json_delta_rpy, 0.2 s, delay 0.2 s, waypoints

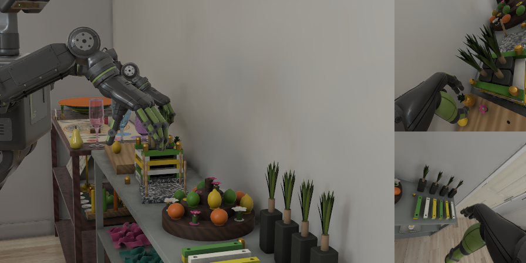R 432 -452 319, 0 0 -100, 98 -22 0, 96, tips 15 -12 123, 21 106 124, 4 106 125, -13 107 122, -28 104 102. L 400 518 179, 12 7 -99, -92 37 -8, 39, tips 15 -20 124, 24 -74 125, 6 -74 125, -10 -41 66, -22 -39 60. Base. Camera 584 -1655 580, -2 98 -19, 100 2 1

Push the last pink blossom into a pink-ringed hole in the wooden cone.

{"right": {"position": {"x": 1.0, "y": -0.8, "z": -0.9}, "rotation": {"roll": -0.1, "pitch": -0.2, "yaw": 0.3}}, "left": {"position": {"x": -8.5, "y": 7.3, "z": -72.8}, "rotation": {"roll": 0.0, "pitch": 0.1, "yaw": -1.3}, "thumb": {"thumb_x": 0.0, "thumb_y": -0.1, "thumb_z": 0.0}, "index": {"index_x": -0.1, "index_y": 1.0, "index_z": 0.0}, "middle": {"middle_x": 0.0, "middle_y": -0.7, "middle_z": 0.0}, "ring": {"ring_x": -0.1, "ring_y": 0.0, "ring_z": -0.7}, "little": {"little_x": 0.0, "little_y": -0.2, "little_z": -0.5}}, "base": {"forward": 0.4, "left": -0.7, "turn_left": 0.0}}
